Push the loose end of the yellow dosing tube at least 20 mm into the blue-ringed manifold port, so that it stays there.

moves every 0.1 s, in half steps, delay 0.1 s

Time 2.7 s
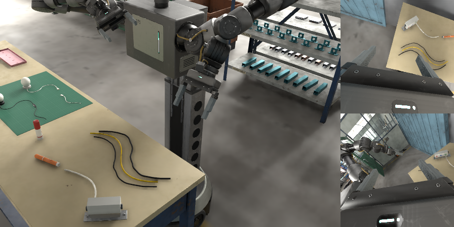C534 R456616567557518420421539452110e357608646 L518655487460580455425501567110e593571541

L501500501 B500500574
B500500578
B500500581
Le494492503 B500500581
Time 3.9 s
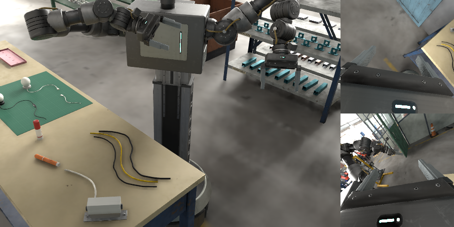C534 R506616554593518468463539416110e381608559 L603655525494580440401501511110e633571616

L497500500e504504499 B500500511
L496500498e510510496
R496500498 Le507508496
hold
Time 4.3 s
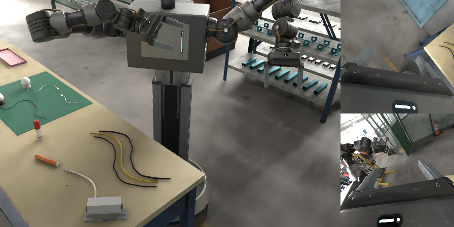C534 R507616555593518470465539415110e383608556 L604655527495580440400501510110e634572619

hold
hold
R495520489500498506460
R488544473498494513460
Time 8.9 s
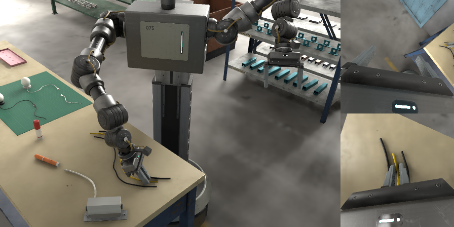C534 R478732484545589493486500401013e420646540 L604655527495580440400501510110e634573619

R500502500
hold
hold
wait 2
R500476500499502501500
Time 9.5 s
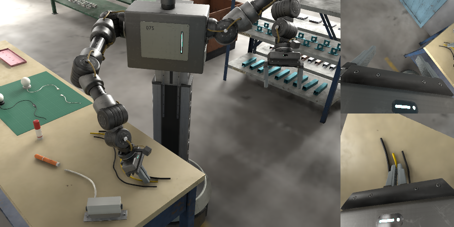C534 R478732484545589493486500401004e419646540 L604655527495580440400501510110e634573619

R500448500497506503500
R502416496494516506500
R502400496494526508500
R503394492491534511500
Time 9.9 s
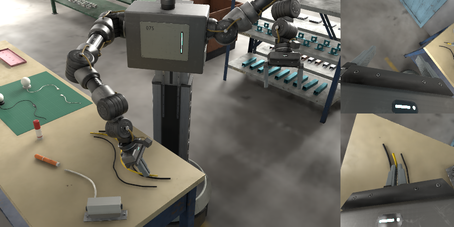C534 R479720483542590487478496403004e415640540 L604655527495580440400501510110e634573619

R504402493491536511500
R503410492493538513500
R502416490494538514500
R502420490494538514500
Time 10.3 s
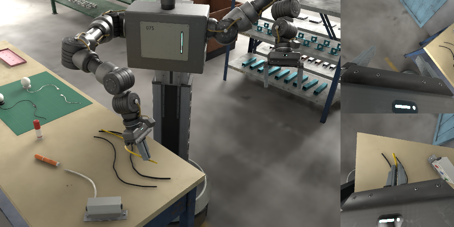C534 R479699481527592471451487414004e415624540 L604655527495580440400501509110e634573619

R504422493494538514500
R502424496497540514500
R502426496498540513500
R502428496501540510500e565432510
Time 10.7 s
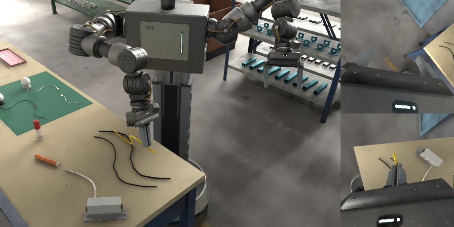C534 R479685480512593464433481428004e422615541 L604655527495580440400501509110e634573619

R501430499501538507500e570420516
R501432501501540504500e567424521
R501436504501540504500e566436525
R503440506503540500500e562444527
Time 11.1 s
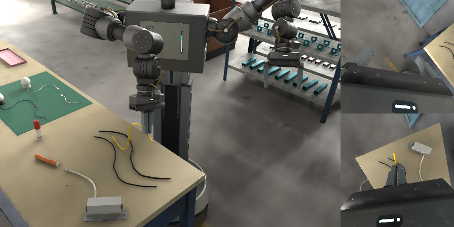C534 R480671480497593464417478449004e435600544 L604655527495580440400501510110e634572618

R501446507503540497500e553450527
R500454508500540494500e542458524
R500462508500540494500e536466523
R494478508500540492500e525474518
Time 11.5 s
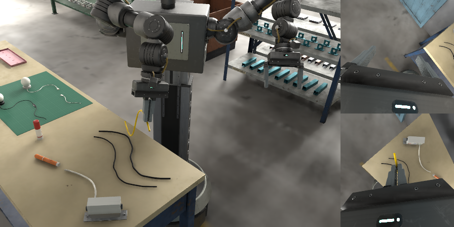C534 R480659482489594467404481478004e447588550 L604655527495580440400501509110e634572618

R484496504499538490500e505484509
R465534498496532490500e465510489
R447568488493526490500e434532475
R435592482492518489500
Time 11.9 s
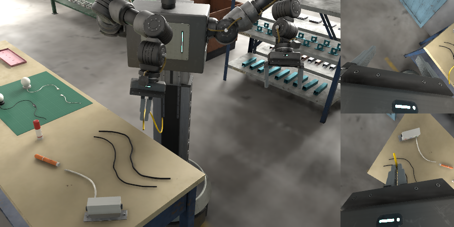C534 R476662482487594468401486500004e446587550 L605655527495580440400501510110e634572619

R435596479492508491500
R438598479490502493500
R441598479492500494500
R442598478492498494500
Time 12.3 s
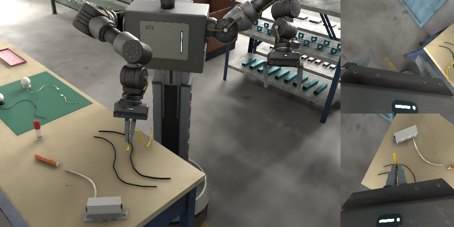C534 R463682477491592463400493506004e430597545 L604655527495580440400501510110e635572618

R443598475492496494500
R443600472492496494500
R444600471492496494500
R450598468493496496500
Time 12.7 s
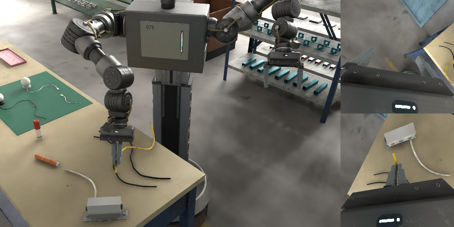C534 R450705471496590458400497504004e415615541 L604655527495580440400501510110e635572618

R457592467493494496500
R470576468
R482552473497498497500
R493526481e501532499
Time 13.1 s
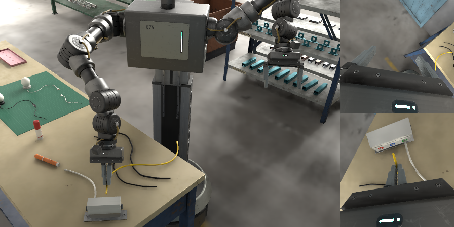C534 R443721465499589455400500501004e413628540 L604655527495580440400501510110e635572618

hold
R500500500
hold
hold
hold
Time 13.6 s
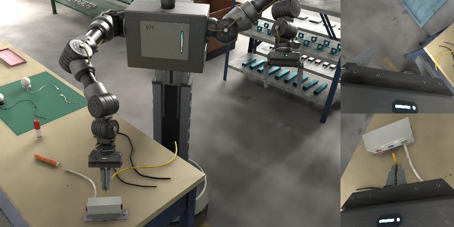C534 R443722464499589455400500501004e413631540 L604655527495580440400501510110e635572618

hold
hold
R503498500
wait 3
R499500490500502500500
R500498483
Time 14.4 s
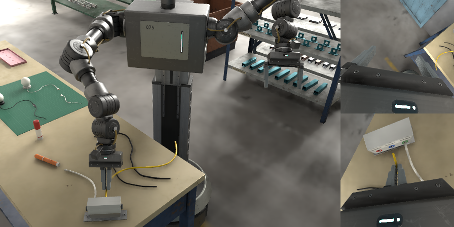C534 R443722464499589455400500502004e414631540 L604655527495580440400501510110e635572618

R500500480500502500500
R500500480
R500500483
R502500484
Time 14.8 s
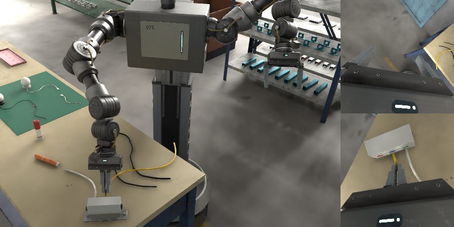C534 R443722460499589455400500503004e417632540 L604655527495580440400501509110e635572618

R500500483
R500500480
R502498479499502501500
R500500480
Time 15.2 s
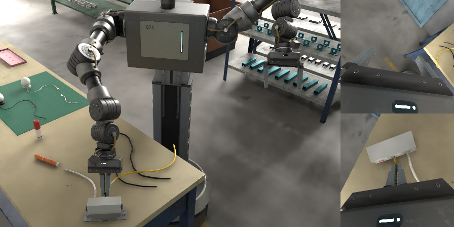C534 R444722457499589455400500503004e421634539 L604655527495580440400501510110e635572618

R500500486
hold
R499498496
hold
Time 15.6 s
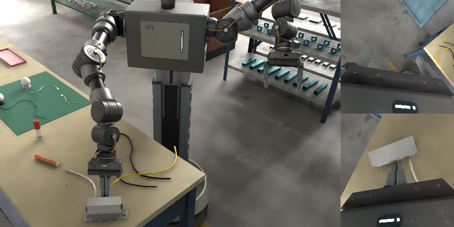C534 R444722454498589455400500504004e425636539 L604655527495580440400501510110e635572618

R502500496 Le496494501
hold
L500500500
R499498496
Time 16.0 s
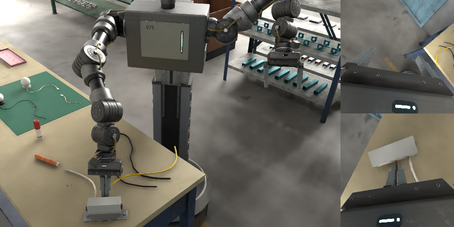C534 R444722454498589455400500504004e425636539 L604655527495580440400501509110e634572618

hold
R499500499
R499500499499500499513
hold
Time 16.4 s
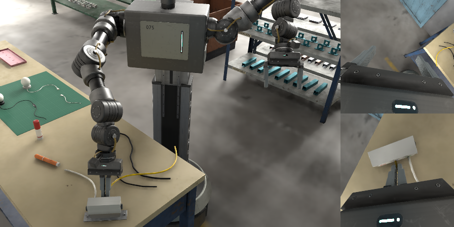C534 R444722454498589455400500504004e424635539 L604655527495580440400501509110e634572619

hold
hold
R500488506
R501466516
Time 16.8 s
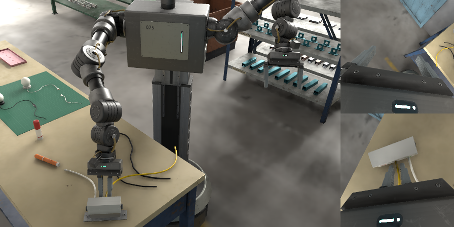C534 R444721454499589455400500504017e423635539 L604655527495580440400501509110e634572619

R499442531500500500532
R500424550
R499424554
R500438544
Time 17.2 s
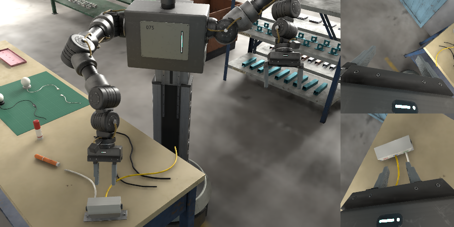C534 R444710461498589454400500504049e416625540 L604655527495580440400501510110e634572618

R501462527
R501484513
hold
hold
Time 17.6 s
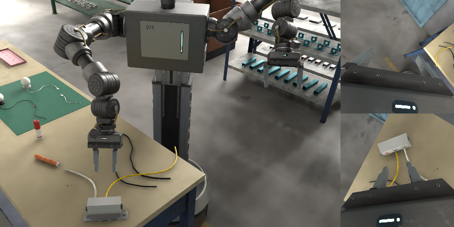C534 R444703466498589454400500504049e410617542 L604655527495580440400501510110e634572619

hold
hold
hold
hold
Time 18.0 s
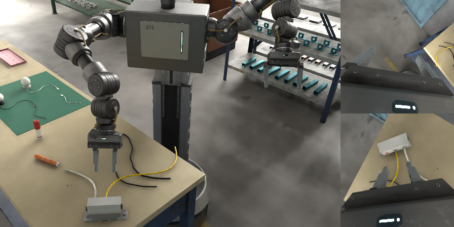C534 R444703466498589455400500504049e410617542 L604655527495580440400501510110e634572619

hold
hold
hold
hold
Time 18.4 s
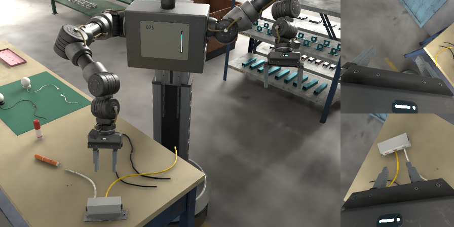C534 R444703466499589455400500504049e410617542 L604655527495580440400501510110e634572619

hold
hold
hold
hold
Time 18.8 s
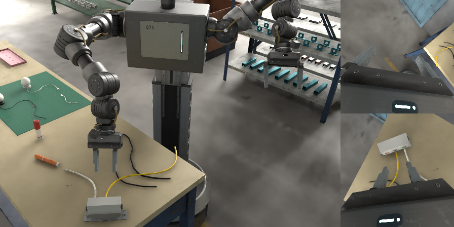C534 R444703466499589455400500504049e410617542 L604655527495580440400501510110e634572619

done
